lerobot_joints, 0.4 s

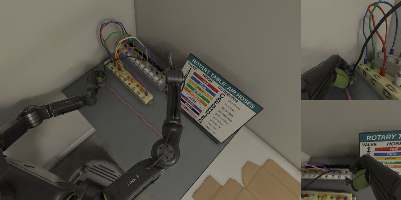R joints 98 33 -99 52 95 -53 74, 723 -238 221, 17 62 -77, 76 -58 -30, 13, tips 15 28 124, 15 67 125, 6 44 74, -10 41 66, -22 39 59. L joints 45 16 -61 73 -27 -69 130, 682 137 35, 74 -14 -65, -48 -80 -37, 0, tips 15 -36 124, 16 -57 125, 6 -44 67, -9 -41 59, -21 -40 53. Torso joints 458. Base. Camera 204 -361 1034, 39 15 -91, 38 -92 1
{"right_j1.pos": 97.8, "right_j2.pos": 33.5, "right_j3.pos": -98.7, "right_j4.pos": 52.0, "right_j5.pos": 94.7, "right_j6.pos": -53.0, "right_j7.pos": 73.8, "right_grip.pos": 13, "right_thumb_x.pos": 14.7, "right_thumb_y.pos": 27.6, "right_thumb_z.pos": 124.0, "right_index_x.pos": 14.9, "right_index_y.pos": 66.6, "right_index_z.pos": 125.1, "right_middle_x.pos": 5.8, "right_middle_y.pos": 43.7, "right_middle_z.pos": 73.8, "right_ring_x.pos": -9.9, "right_ring_y.pos": 40.6, "right_ring_z.pos": 65.7, "right_little_x.pos": -21.6, "right_little_y.pos": 39.4, "right_little_z.pos": 59.2, "left_j1.pos": 44.7, "left_j2.pos": 16.3, "left_j3.pos": -61.2, "left_j4.pos": 72.7, "left_j5.pos": -27.1, "left_j6.pos": -68.9, "left_j7.pos": 130.1, "left_grip.pos": 0, "left_thumb_x.pos": 14.8, "left_thumb_y.pos": -35.7, "left_thumb_z.pos": 123.8, "left_index_x.pos": 16.3, "left_index_y.pos": -57.3, "left_index_z.pos": 125.3, "left_middle_x.pos": 6.3, "left_middle_y.pos": -43.9, "left_middle_z.pos": 66.8, "left_ring_x.pos": -9.5, "left_ring_y.pos": -40.8, "left_ring_z.pos": 58.6, "left_little_x.pos": -21.0, "left_little_y.pos": -39.6, "left_little_z.pos": 53.2, "t1.pos": 457.8, "forward.pos": 0.0, "left.pos": 0.0, "turn_left.pos": 0.0}

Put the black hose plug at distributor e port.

{"right_j1.pos": 97.8, "right_j2.pos": 33.5, "right_j3.pos": -98.7, "right_j4.pos": 52.0, "right_j5.pos": 94.7, "right_j6.pos": -53.0, "right_j7.pos": 73.8, "right_grip.pos": 13, "right_thumb_x.pos": 15.3, "right_thumb_y.pos": 27.0, "right_thumb_z.pos": 124.2, "right_index_x.pos": 14.6, "right_index_y.pos": 66.6, "right_index_z.pos": 125.1, "right_middle_x.pos": 5.7, "right_middle_y.pos": 43.7, "right_middle_z.pos": 73.9, "right_ring_x.pos": -9.9, "right_ring_y.pos": 40.6, "right_ring_z.pos": 65.8, "right_little_x.pos": -21.3, "right_little_y.pos": 39.4, "right_little_z.pos": 58.8, "left_j1.pos": 44.9, "left_j2.pos": 16.4, "left_j3.pos": -60.7, "left_j4.pos": 74.7, "left_j5.pos": -26.5, "left_j6.pos": -70.4, "left_j7.pos": 128.6, "left_grip.pos": 0, "left_thumb_x.pos": 20.1, "left_thumb_y.pos": -71.7, "left_thumb_z.pos": 104.4, "left_index_x.pos": 22.9, "left_index_y.pos": -22.3, "left_index_z.pos": 103.8, "left_middle_x.pos": 6.4, "left_middle_y.pos": -44.0, "left_middle_z.pos": 62.8, "left_ring_x.pos": -10.5, "left_ring_y.pos": -42.4, "left_ring_z.pos": 55.7, "left_little_x.pos": -21.0, "left_little_y.pos": -40.6, "left_little_z.pos": 51.2, "t1.pos": 457.8, "forward.pos": 0.0, "left.pos": 0.0, "turn_left.pos": 0.0}
